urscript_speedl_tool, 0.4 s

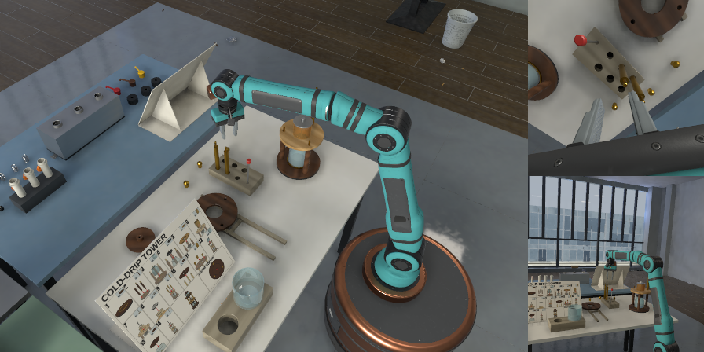R -109 1086 1160, 0 100 1, -90 0 -43, 35. Base. Camera 1340, 2 75 66, 100 -2 0

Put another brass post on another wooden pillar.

speedl(in_tool([0.001, 0.018, 0.036, 0.00, 0.00, 0.00]), a=5)
rq_move(173)
set_base([0.000, 0.000, 0.000])
